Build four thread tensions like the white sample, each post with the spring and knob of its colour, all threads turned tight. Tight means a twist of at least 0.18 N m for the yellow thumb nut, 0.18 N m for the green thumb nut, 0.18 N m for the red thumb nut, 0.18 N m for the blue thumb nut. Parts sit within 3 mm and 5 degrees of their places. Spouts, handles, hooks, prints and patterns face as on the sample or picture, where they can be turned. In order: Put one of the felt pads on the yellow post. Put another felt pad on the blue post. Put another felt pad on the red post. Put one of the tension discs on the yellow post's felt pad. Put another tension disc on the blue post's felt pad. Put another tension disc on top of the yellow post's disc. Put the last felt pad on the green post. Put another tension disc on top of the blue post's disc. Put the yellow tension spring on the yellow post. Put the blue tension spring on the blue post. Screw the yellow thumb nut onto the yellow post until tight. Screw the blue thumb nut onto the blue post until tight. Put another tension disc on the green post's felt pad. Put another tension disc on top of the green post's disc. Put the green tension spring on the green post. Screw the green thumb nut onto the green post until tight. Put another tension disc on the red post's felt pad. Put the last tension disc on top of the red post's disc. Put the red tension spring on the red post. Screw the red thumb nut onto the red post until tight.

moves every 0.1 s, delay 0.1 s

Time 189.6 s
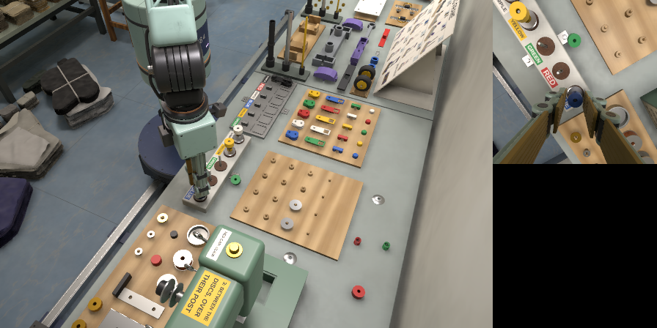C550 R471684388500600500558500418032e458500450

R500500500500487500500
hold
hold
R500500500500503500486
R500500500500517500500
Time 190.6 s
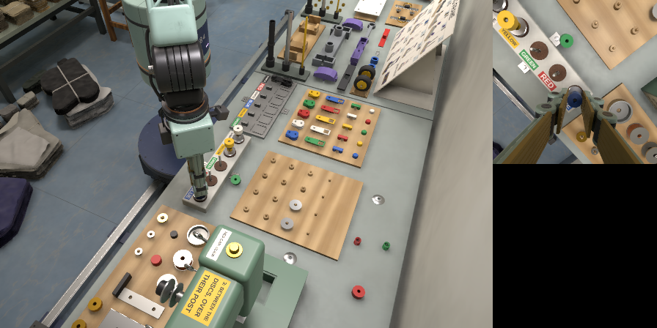C550 R471684388500600500524500403025e458500450

R500500500500466500500
hold
hold
hold
R500500500500507500500
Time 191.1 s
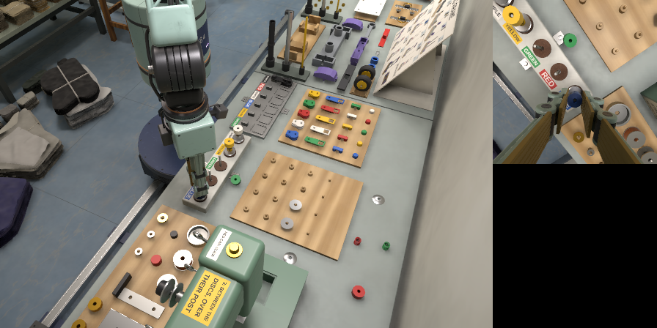C550 R471684388500600500538500407025e458500450

R500500500500513500500
R500500500500509500500
R500500500500503500500
hold
hold
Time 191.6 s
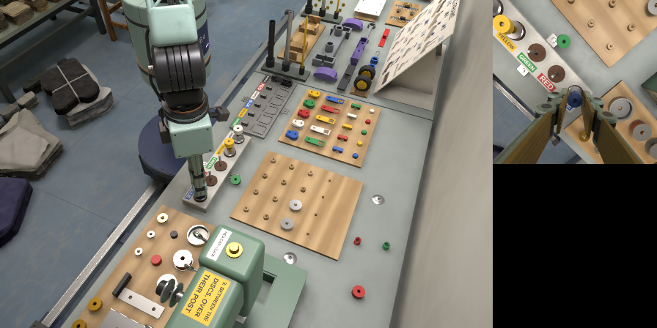C550 R471684388500600500526500403025e458500450

R500499500500517500500
R500499500500534500500
R499498501500539500500
R499498501500539500500
R499498501500540500500
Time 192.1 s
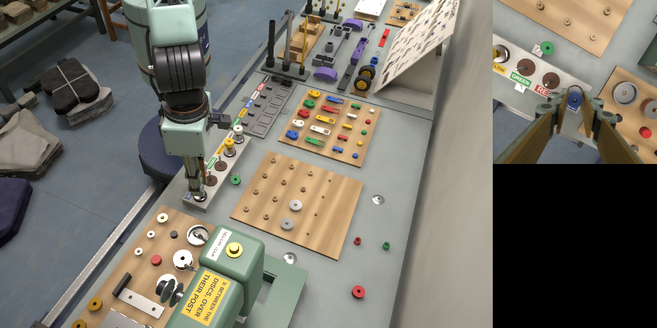C550 R471684387500600500487500401025e458500450

R500498501500540500500
R500498501500540500500
R500498501500540500500
R499498501500539500500
R499498501500539500500
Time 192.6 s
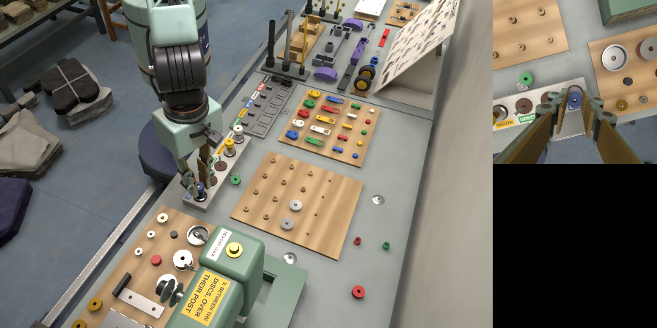C550 R471684387500600500417499444025e458500450

R500498501500536500500
R500498501501527500500
R500498501501518499500
R500498501500513500500
R500498502499513500500
